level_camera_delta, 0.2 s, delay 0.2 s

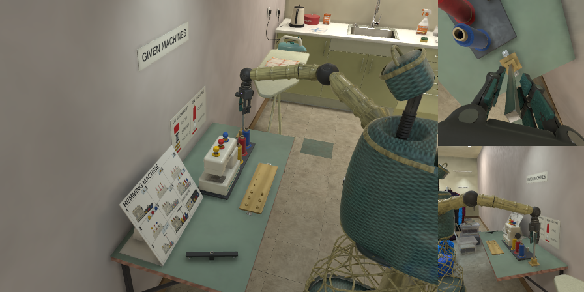R 178 998 2009, -1 100 0, -44 0 90, 32. Base. Camera 1933, 1 54 84, 100 -2 0

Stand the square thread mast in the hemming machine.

R500502500500500500468 B500500500
